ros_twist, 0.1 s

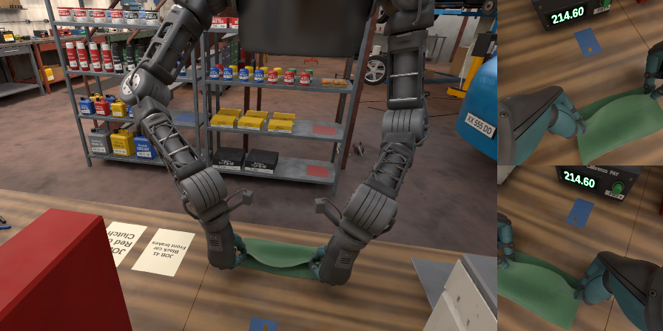R 397 -75 25, -65 30 -70, 73 0 -68, 0, tips 15 41 124, 16 54 126, 6 45 63, -10 43 56. L 392 93 24, -65 -30 -69, -73 -1 69, 0, tips 15 -42 124, 16 -52 126, 6 -45 63, -10 -43 56. Base. Camera 900 12 539, -87 -14 -47, -17 98 3

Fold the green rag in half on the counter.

right_twist: {linear: {x: -0.004, y: 0.000, z: 0.005}, angular: {x: 0.00, y: 0.00, z: 0.00}}
right_gripper: {position: 0.000}
right_thumb: {thumb_x: 0.000, thumb_y: 0.000, thumb_z: 0.000}
right_index: {index_x: 0.000, index_y: 0.000, index_z: 0.000}
right_middle: {middle_x: 0.000, middle_y: 0.000, middle_z: 0.000}
right_ring: {ring_x: 0.000, ring_y: 0.000, ring_z: 0.000}
left_twist: {linear: {x: 0.000, y: 0.000, z: 0.000}, angular: {x: 0.00, y: 0.00, z: 0.00}}
left_gripper: {position: 0.000}
left_thumb: {thumb_x: -0.001, thumb_y: 0.014, thumb_z: -0.003}
left_index: {index_x: -0.001, index_y: -0.010, index_z: 0.000}
left_middle: {middle_x: 0.000, middle_y: 0.000, middle_z: 0.000}
left_ring: {ring_x: 0.000, ring_y: 0.000, ring_z: 0.000}
cmd_vel: {linear: {x: 0.000, y: 0.000}, angular: {z: 0.00}}
